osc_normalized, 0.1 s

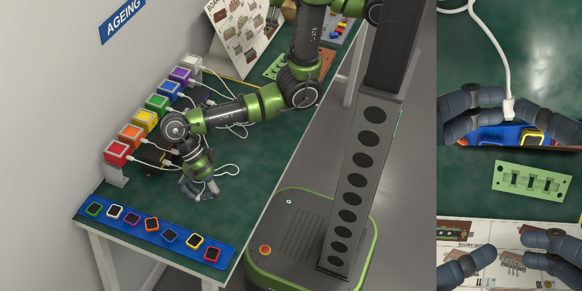R 337 -290 157, 8 1 -100, -15 99 0, 22, tips 0 -20 130, 12 19 131, -12 19 131. L 260 460 48, -5 11 -99, -100 7 6, 7, tips 0 13 129, 12 -12 130, -12 -12 130. Base. Camera -214 1330 1292, 30 -63 -72, -90 -43 0

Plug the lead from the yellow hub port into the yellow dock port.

[0.000, 0.000, 0.000, 0.000, 0.000, 0.000, 0.66, 0.000, 0.000, 0.000, 0.000, 0.000, 0.000, 0.000, 0.000, 0.000, 0.023, -0.005, 0.036, 0.012, -0.009, -0.055, 1.00, 0.000, 0.000, 0.000, 0.000, 0.000, 0.000, 0.000, 0.000, 0.000, 0.000, 0.000, 0.000]
